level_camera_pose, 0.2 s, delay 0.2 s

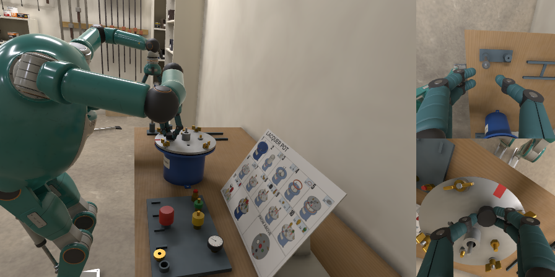R -112 372 959, 1 100 0, -72 0 69, 25, tips 0 -21 145, 12 21 146, -12 21 146. L -276 312 1424, 1 100 0, 97 -1 24, 34, tips 0 26 145, 12 -25 147, -12 -25 146. Base. Camera 561, 3 37 93, 100 -9 0
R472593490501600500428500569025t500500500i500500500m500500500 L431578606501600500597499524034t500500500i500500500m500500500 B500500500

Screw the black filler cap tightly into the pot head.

R472593490501600500444500583010t500527488i500480493m500478492 Li500500499
